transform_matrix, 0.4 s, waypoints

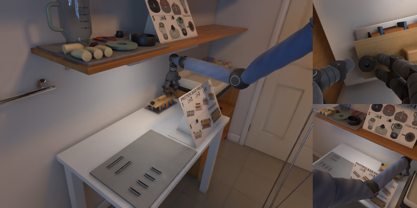R 838 -713 85, 1 -1 -100, 59 81 -1, 37, tips 0 -31 176, 15 29 178, -15 29 178. Base. Camera 523 737 732, 25 -85 -46, -95 -31 6
matrix: -0.805 0.593 0.006 0.838 0.593 0.805 -0.015 -0.713 -0.014 -0.009 -1.000 0.085; gripper: 0.037; thumb: 0.000 -0.031 0.176; index: 0.015 0.029 0.178; middle: -0.015 0.029 0.178
base: 0.000 0.000 0.000

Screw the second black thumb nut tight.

matrix: -0.944 -0.331 0.010 0.839 -0.331 0.944 -0.002 -0.712 -0.009 -0.005 -1.000 0.085
